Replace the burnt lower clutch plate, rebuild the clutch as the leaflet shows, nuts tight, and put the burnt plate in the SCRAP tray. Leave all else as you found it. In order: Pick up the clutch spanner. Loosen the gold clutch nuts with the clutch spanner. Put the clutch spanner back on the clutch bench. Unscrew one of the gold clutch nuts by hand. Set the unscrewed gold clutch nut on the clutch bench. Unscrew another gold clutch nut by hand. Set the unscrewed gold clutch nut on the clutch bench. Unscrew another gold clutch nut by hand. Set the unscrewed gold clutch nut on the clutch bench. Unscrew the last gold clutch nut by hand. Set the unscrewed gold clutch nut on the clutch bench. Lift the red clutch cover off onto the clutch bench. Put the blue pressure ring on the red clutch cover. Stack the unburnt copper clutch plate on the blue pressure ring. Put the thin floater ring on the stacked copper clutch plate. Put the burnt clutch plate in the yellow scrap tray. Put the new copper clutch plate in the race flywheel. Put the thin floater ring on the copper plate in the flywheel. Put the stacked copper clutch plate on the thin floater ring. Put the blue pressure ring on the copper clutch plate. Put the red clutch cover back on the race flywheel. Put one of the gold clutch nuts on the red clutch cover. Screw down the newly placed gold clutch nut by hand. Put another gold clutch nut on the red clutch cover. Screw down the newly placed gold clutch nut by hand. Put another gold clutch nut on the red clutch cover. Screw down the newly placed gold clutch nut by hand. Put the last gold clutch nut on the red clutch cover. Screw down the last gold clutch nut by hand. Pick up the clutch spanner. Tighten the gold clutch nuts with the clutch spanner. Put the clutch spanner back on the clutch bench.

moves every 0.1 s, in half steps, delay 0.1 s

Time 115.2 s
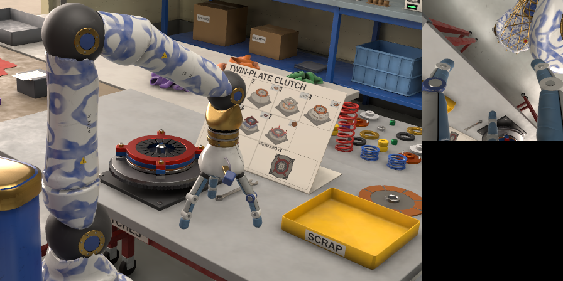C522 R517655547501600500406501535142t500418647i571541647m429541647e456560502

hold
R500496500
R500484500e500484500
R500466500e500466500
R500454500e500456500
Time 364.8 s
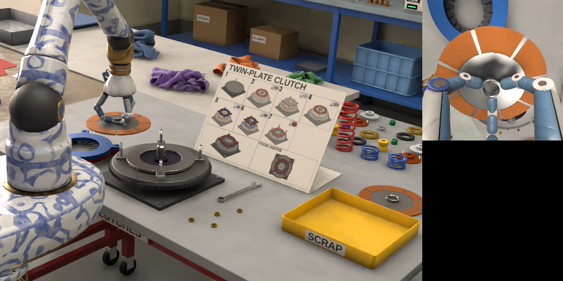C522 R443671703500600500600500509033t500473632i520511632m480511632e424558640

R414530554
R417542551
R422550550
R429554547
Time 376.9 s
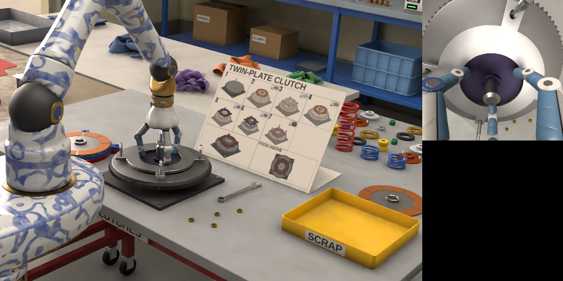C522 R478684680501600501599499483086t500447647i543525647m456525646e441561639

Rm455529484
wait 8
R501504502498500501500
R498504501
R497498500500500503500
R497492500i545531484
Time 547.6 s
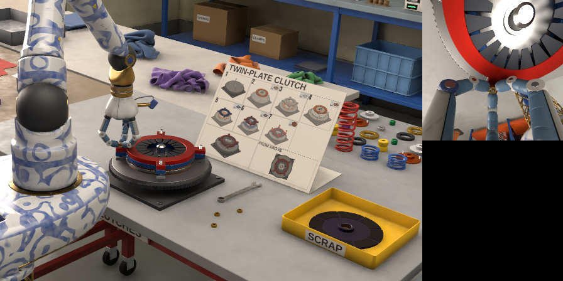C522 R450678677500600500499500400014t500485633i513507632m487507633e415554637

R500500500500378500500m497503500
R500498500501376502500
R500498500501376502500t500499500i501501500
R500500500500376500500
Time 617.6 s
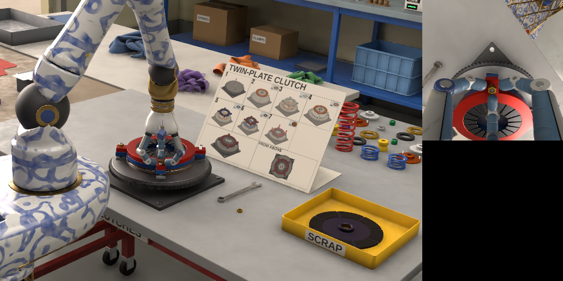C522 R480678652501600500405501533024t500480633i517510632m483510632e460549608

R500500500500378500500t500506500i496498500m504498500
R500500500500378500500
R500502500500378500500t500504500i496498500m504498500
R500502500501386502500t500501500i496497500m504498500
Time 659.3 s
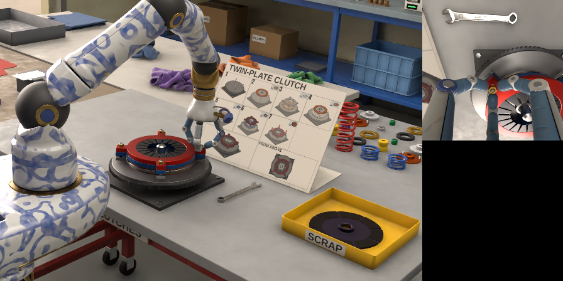C522 R505678681500600500410500455017t500484632i515509632m486508632e481571618

R500500500500426500500i496497500m504497500
Rt500504500i501500500m500500499
Rt500500499i499499499m502500499
Rt500502498i496498497m505498496
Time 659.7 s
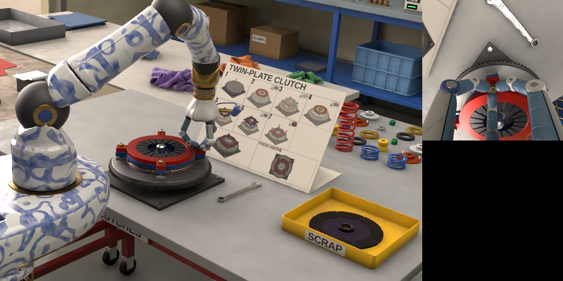C522 R505678681500600500447500415011t500487633i512507633m488506634e485574615

R499500498500508500500i494497496m507497496
R499500498500550500500
R500500500500596500500
R500500500500618500500t500503498m505497497
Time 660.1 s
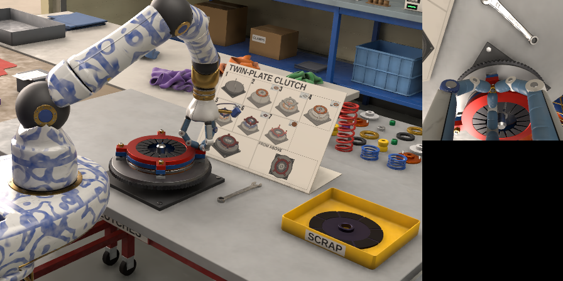C522 R505678681500600500435500424010t500487632i512507632m489506632e484573615

R500498500500622500500i494497497m506497496
R500498500499624498500t500504498i494497496m507496496
R500498500497624500500
R500500500500622500500i494497496
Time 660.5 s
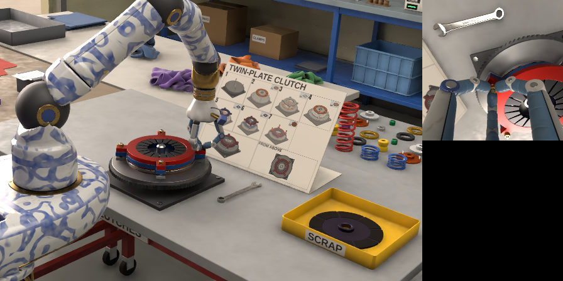C522 R505678681500600500400500501009t500487632i511506632m489506632e478569620

R499500498500624500500
R499498498497624500500
R500498500497624500500
R499500498500622500500
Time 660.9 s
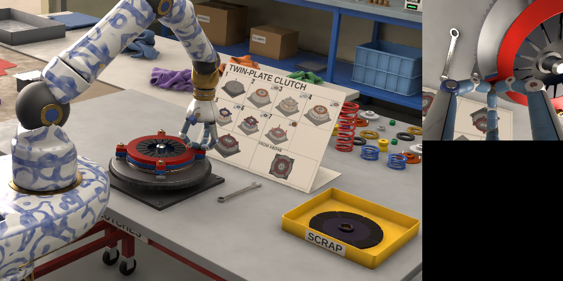C522 R505678682500600500439500579009t500487632i511506632m489505632e472566625

R499500498500622500500
R499500498499622498500
R500498500499622498500
R500498500500622500500
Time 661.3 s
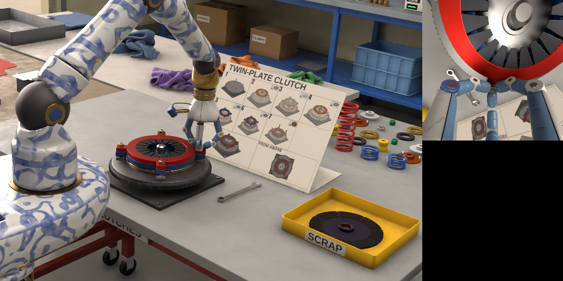C522 R505678681500600500523500597009t500488632i511507632m489505633e466565631

R500500500500624500500
R499500498500624500500
R499498498499622498500
R500498500497622500500
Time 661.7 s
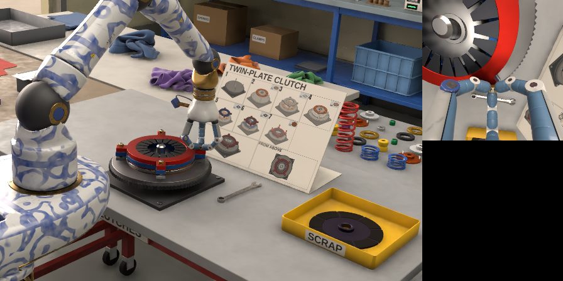C522 R505678681500600500591500542009t500488632i511506632m489505633e460565636

R500500500500622500500
R500500500500624500500
R500498500499622498500
R500498500499622498500
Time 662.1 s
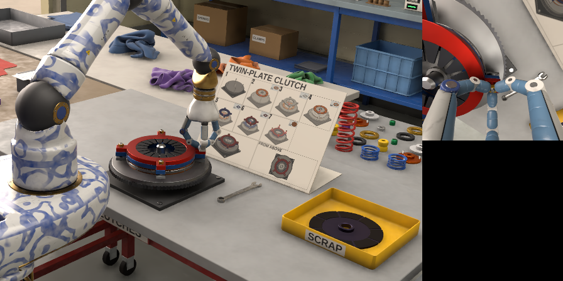C522 R505678682500600500590500456009t500488632i511506632m489505633e454566641

R500498500499622498500
R500500500499622498500e477510520
R500500500499624498500t500503498i496498498m505497496
R502498499500624500500t500501499i498499499m502499499
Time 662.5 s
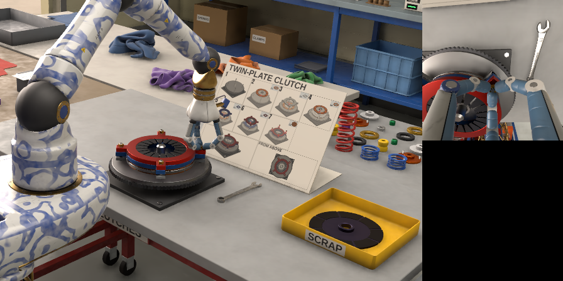C522 R505678682500600500522500402009t500488632i511506632m489505633e449568646

R500498500500614500500t500499500i501500500m500501500
R500500500500572500500i501501500m499501500
R500500500499520498500t500498500i502501500m499501500
R500500497500456500500t500497499i502501499m498501499
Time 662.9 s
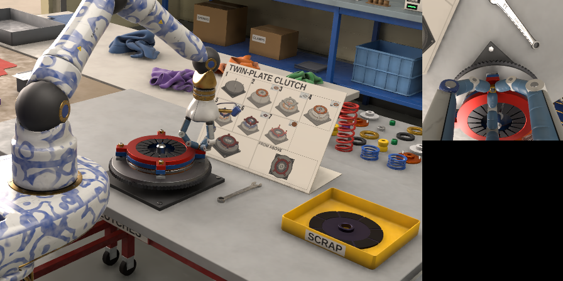C522 R505678682500600500449500414012t500486632i513507633m488507633e444571649

R499500498500404500500t500494500i505503499m494503499
R502498499500380500500i504503500
R500500500500376500500m496502500
R500500500501376502500
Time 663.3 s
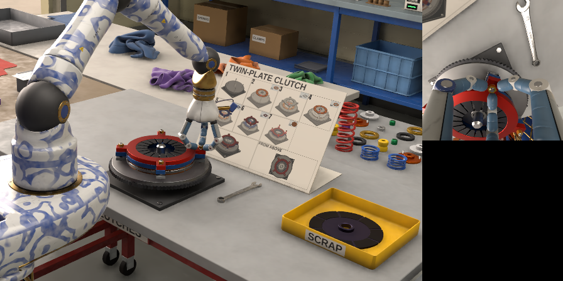C522 R505678681500600500501500400022t500481632i516509632m483509632e448569647

R500500500501378502500m500501500
R500498500501378502500
R500498500500378500500
R500500500500376500500
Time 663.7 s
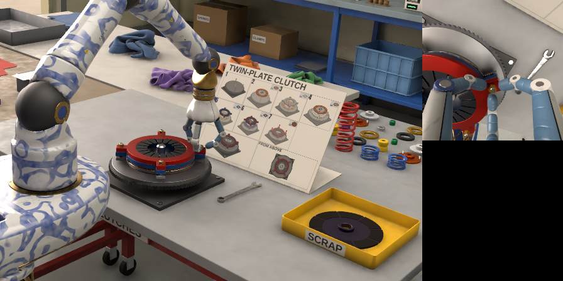C522 R505678682500600500579500438024t500480632i517510632m482510632e454566641

R500500500501376502500
R500498500501378502500
R500498500501378502500
R500500500501378502500
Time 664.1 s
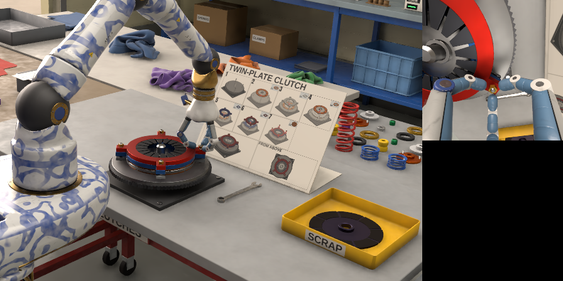C522 R505678681500600500597500523024t500480632i517510632m482510632e459565636

R500500500501378502500
R500500500500376500500
R500500500500376500500
R500500500500378500500
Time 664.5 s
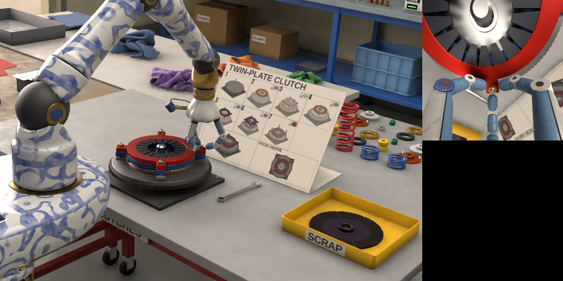C522 R505678682500600500542500591024t500480632i517510632m482510632e465565631

R502500499501378502500
R500500500501378502500
R500500500500378500500
R500500500500378500500
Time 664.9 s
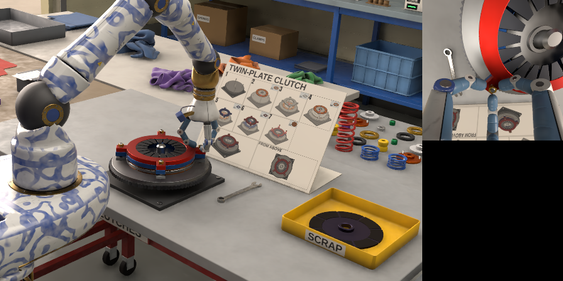C522 R505678681500600500456500590024t500480632i517510632m482510632e471566626

R500498500501378502500
R500498500501378502500
R499500498500376500500t500503500i498499500m502499500
R500500500502376499500t500505500i496498500m504498500
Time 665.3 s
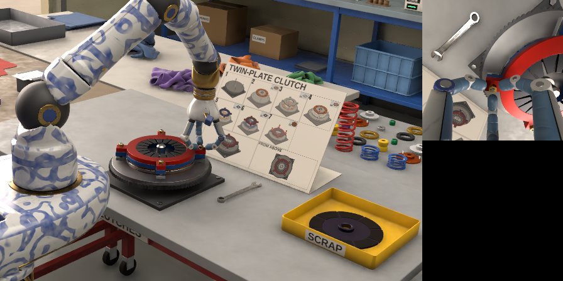C522 R505678681500600500402500521024t500480632i517510632m482510632e477569621

R500500500501378502500
R500500500501378502500t500504500i496497500m504497500
R502500499500386500500t500504500i496497500m504497500
R502500499502426499500m504497500
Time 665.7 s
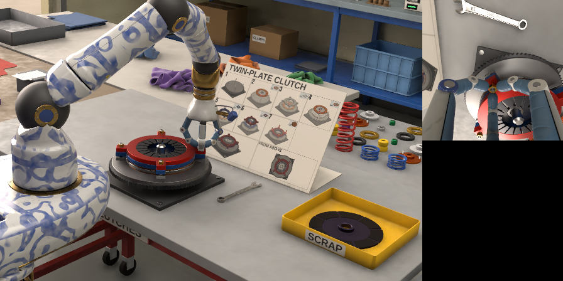C522 R505678681500600500422500437015t500485632i513508632m486508633e483572616

R500500500t500499500i501500500m502499500
Rt500500499i498499498m503499498
Rt500503498i495497497m505498496
R500500500500508500500t500505497i493496495m507496494
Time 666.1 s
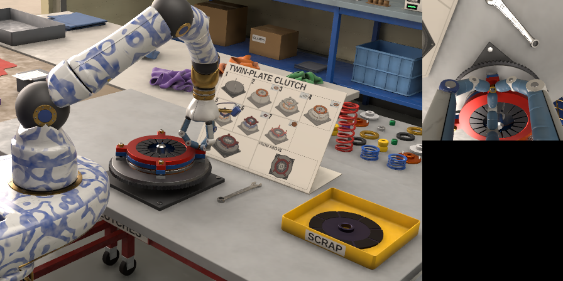C522 R505678681501600500447500415012t500486632i512507632m488507633e485574614

R500500500500550500500
R500500500498596501500t500502499i496498498m504498498
R500500500498620501500m504498498
R500500500500622500500i495497497m505498497
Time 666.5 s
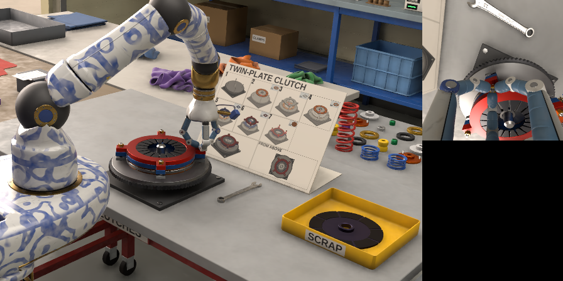C522 R505678681500600500421500439009t500487631i511506631m489506631e483572616

R499500498499622498500t500503498
R500500500499624498500i494497496m506497497
R500500500498624501500
R500500500500622500500
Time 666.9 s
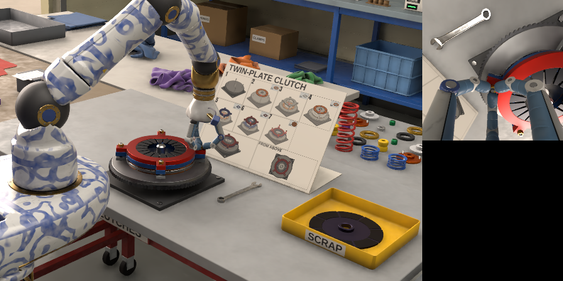C522 R505678681500600500403500523009t500487631i511506632m489506632e477568621

R500500500497622500500
R500500500497624500500
R500500500500624500500
R499500498500622500500
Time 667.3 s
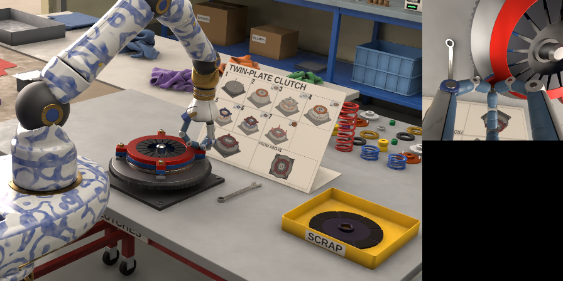C522 R505678682500600500458500591009t500487631i510506632m489506632e471566627

R499500498499622498500
R500500500497622500500i495496496
R499500498500622500500
R499500498500624500500m506498496
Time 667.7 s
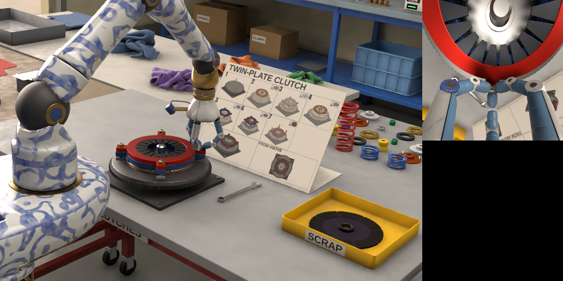C522 R505678682500600500544500590009t500488631i510507632m489506632e465565632

R499500498499624498500
R499500498497622500500
R499500498499622498500
R500500500500624500500
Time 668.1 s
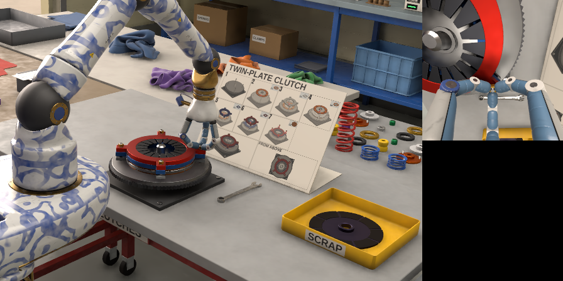C522 R505678682500600500598500521009t500488631i511507632m489506632e459565637

R499500498500622500500m505497496
R499500498499622498500
R499500498497624500500
R500500500499624498500
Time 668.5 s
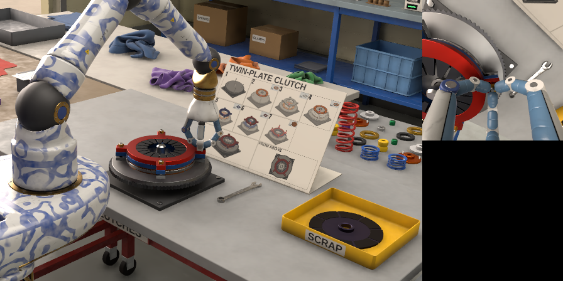C522 R505678682500600500578500437009t500487631i511506632m490506632e453566642

R500500500499622498500
R500500500499622498500t500502499i495497497m504498498
R500500500500622500500t500501499i498499499m501500499
R500500500500614500500t500499500i501500500m500501500
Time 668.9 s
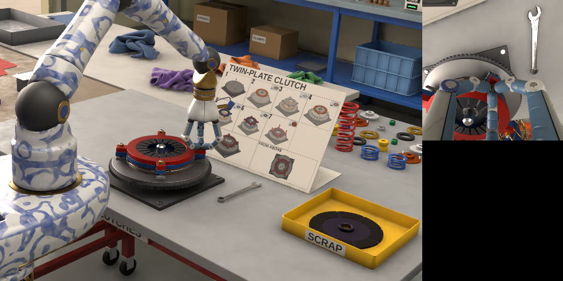C522 R505678682500600500499500400009t500487631i511506632m489506631e447569647

R500500500497574500500t500498500i502501500m499501500
R500500500499520498500t500498500i502502500m498501500
R499502498500458500500t500497500i502502500m497501500
R499500498500410500500t500495500i504503500m495503500
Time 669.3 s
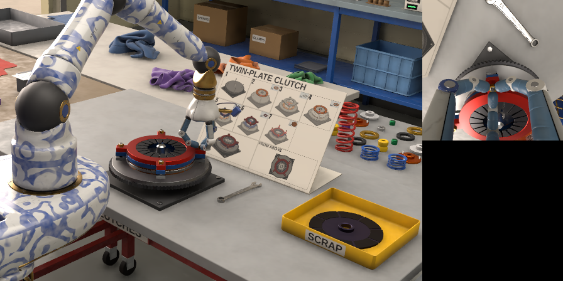C522 R505678682500600500448500414012t500486631i512507632m489507632e444571650

R500500500500390500500t500495501i504502501m495503501
R500500500501386502500i504502501
R502500499501384502500
R503498500501384502500t500504500i498499500m502499500
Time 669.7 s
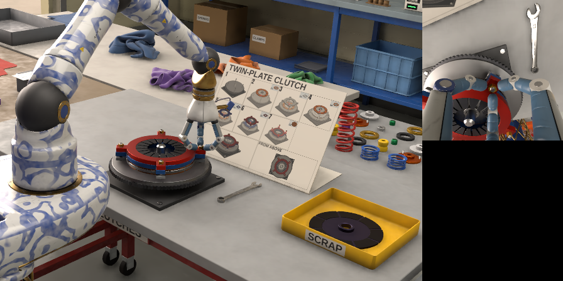C522 R504678681500600500518500402022t500480632i516509632m484510632e448569646

R500498500501386502500t500506500i496498500m504498500
R498500501501386502500
R500500500503386500500t500504500i496498500m504497500
R500500500503394500500t500504500i496498500m504497500
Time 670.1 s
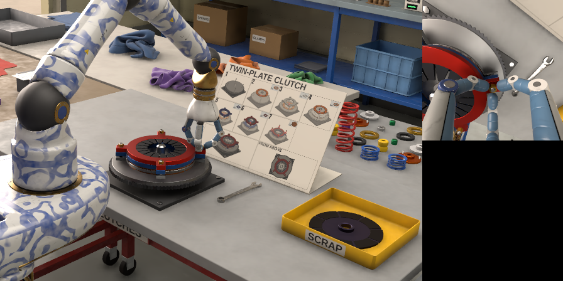C522 R505678682500600500585500448016t500485632i514508632m486508632e454566641

R500500500500432500500t500501500i496497500m504497500
R500500500500474500500t500500499i498499498m501500498
R500500500t500502497i496497496m504499496
Rt500504497i494496495m506497495
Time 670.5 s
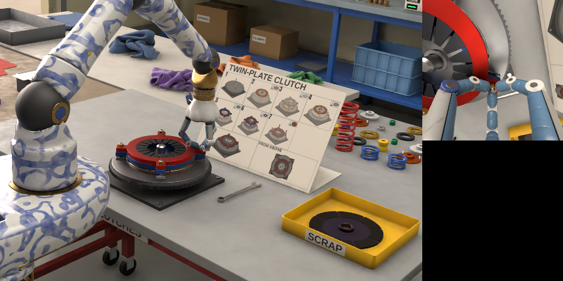C522 R505678682500600500600500496011t500486633i512507633m488506633e457565638

R500498500500508500500
R500500500500546500500t500504498i494496496
R500500500498588501500
R499500498497608500500
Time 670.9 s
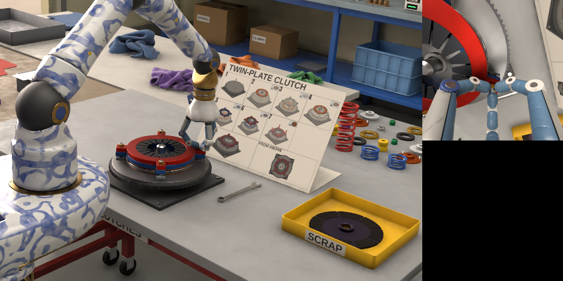C522 R505678682500600500599500484009t500487631i511506632m489506631e456566639

R499500498499612498500
R499500498499614498500
R500500500500614500500t500503498i494498497m503497498
R500502500499612498500t500501500i498500499m501499500
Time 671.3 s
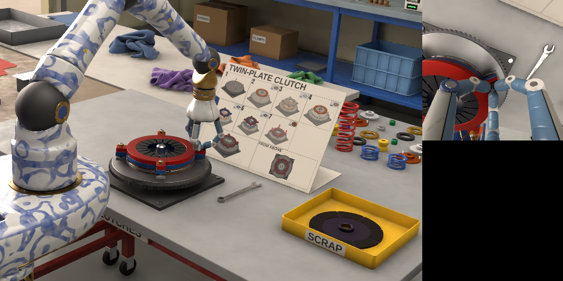C522 R505678682500600500557500418009t500487631i513505632m490507631e451567644

R499502498499604498500t500499500i501501500m499500500
R499504498500566500500t500498500i502502500m498500500
R502502499500526500500t500497500i502502500m497501500
R502502499t500497500m497502500
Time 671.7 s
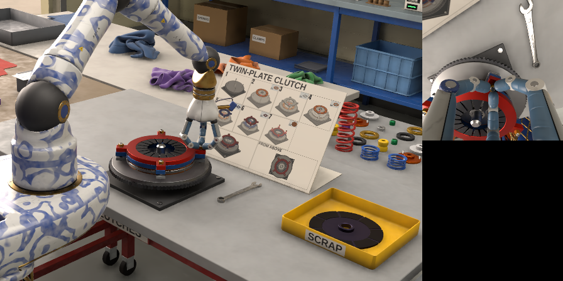C522 R504678682500600500491500400011t500487631i513505632m489507631e447569647

Rt500494501i504503501m495503501
Ri503503501
Rm496501501
Ri501502500
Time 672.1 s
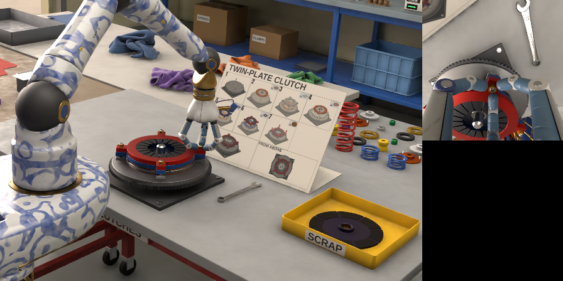C522 R505678682500600500489500401021t500481632i516508632m485510632e447569648

hold
R500496500
R500480500
R504466499500496500500t500497500i502502500m497501500
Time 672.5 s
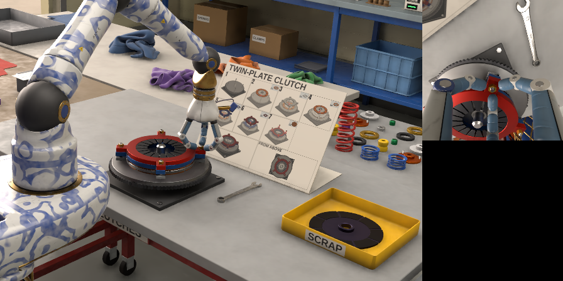C522 R505678682500600500489500401024t500480632i517510632m483510632e446569648

R526462490500476500500t500495500i504503500m496502500
R551472479500450500500m496502500
R576498471500426500500
R587524466501416502500
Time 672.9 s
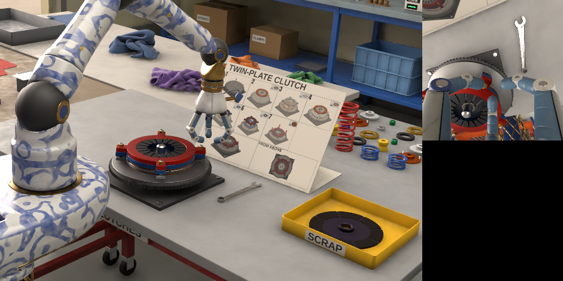C522 R512671679500600500514500401033t500475632i521512632m479512632e449567644

R581554468501424502500
R568576472500436500500
R557584477502448499500
R548580482502456499500
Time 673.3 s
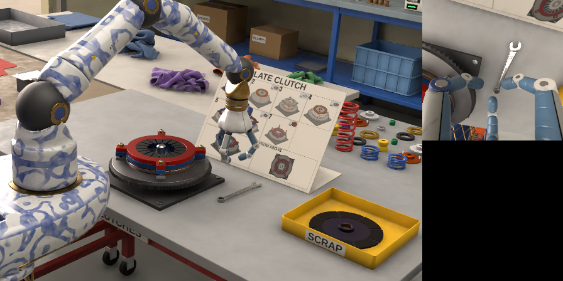C522 R528684672499600499562500422034t500475632i521513633m478512632e465576641

R535560485502466499500
R522538492502478499500
R509518495502490499500
hold
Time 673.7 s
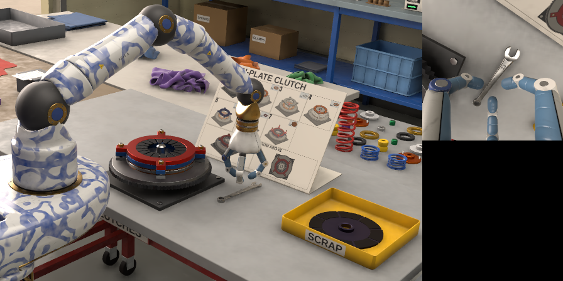C522 R534695669500600499578500437034t500475632i521513633m478512632e475585640

R500500500
hold
hold
R501512492500504500500
R501524486500506500500
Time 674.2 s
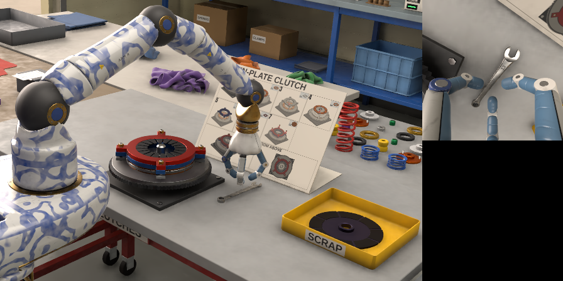C522 R535695669500600500578500437034t500475632i521513633m478512632e475586640

R501532483500506500500
R499532487500504500500
R499526493
R500518497
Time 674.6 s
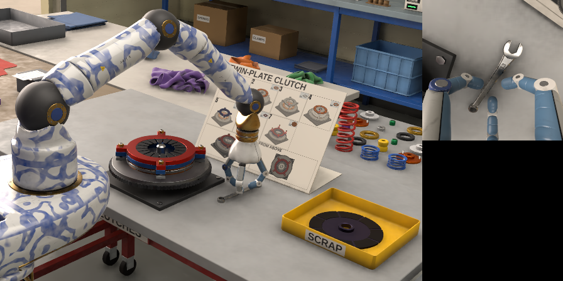C522 R535701667500600500575500434034t500475632i521513633m478512632e477588640

hold
R500502500
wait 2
R500500500
R502502499
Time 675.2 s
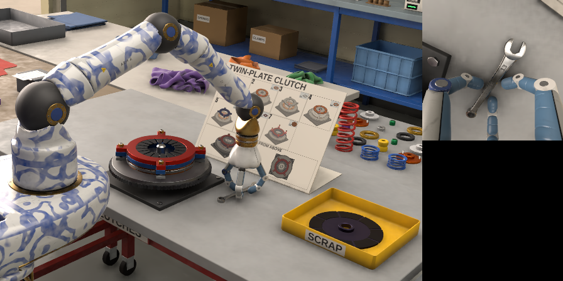C522 R535704666500600500575500434034t500475632i521513633m478512632e477590640

R502504499
R502504499
Rt500506500i496498500m504498500
R500502500501502502500
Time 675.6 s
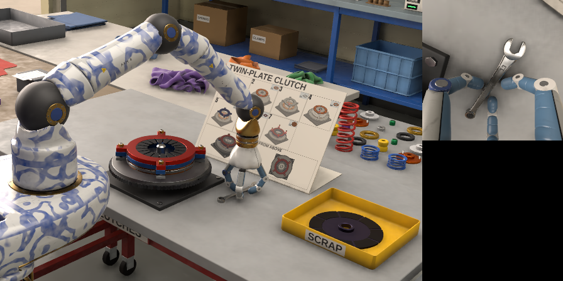C522 R535704666500600500575500434033t500475632i521512632m478512632e477590640

Ri496498501
R500504500500500500500t500503501i497498501m504498501
Ri497498501m504498501
Rt500503500i496498500m504498500
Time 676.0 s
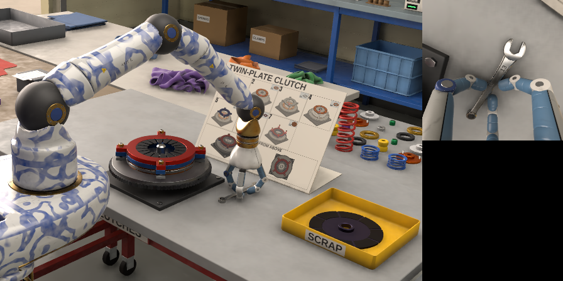C522 R535704666500600500575500434022t500481632i516510632m483510632e478590640

Rt500504500i496497500m504498500
Rt500499500i496497500m504497500
R499502498t500498500i496497500m504497500
Ri496497500m504497500
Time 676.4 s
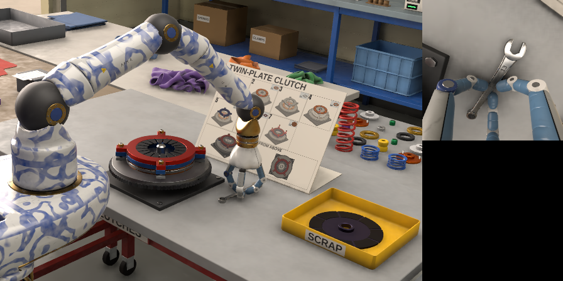C522 R535704666500600500575500434016t500482633i512508632m487508633e478590640

R498504501i496497500m504497500
Ri496497500m504497500
Ri496497500m504497500
Ri496497500m504497500
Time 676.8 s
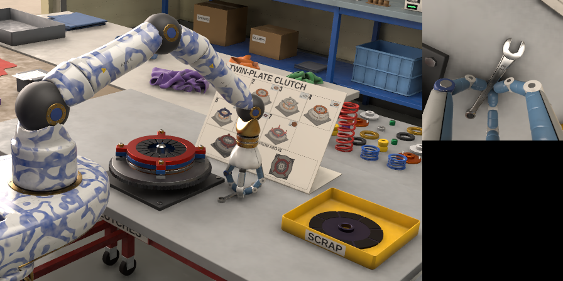C522 R535704666500600500575500434011t500480633i508506632m491506633e478590640

Ri496497500m504497500
Rt500503499i499498499m501499499
Rt500505498i497497496m504497496
R497504500i496497496
Rt500505498
R500502500
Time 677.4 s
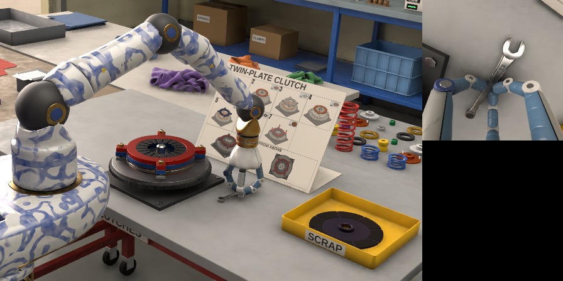C522 R535704666500600500575500434008t500480632i507505632m493505632e478590640

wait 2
R500494500
R500488500
R500480500
R499474498
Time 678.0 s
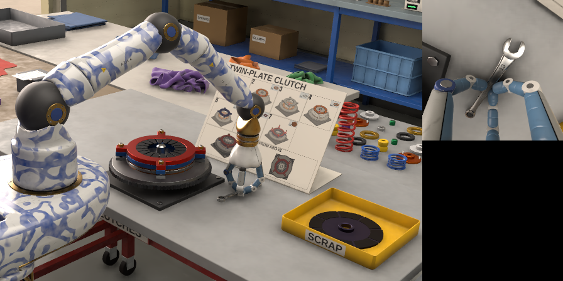C522 R535703666500600500575500434008t500481633i507505632m493505632e477589640

R500472500
R500474500
R500484500
hold
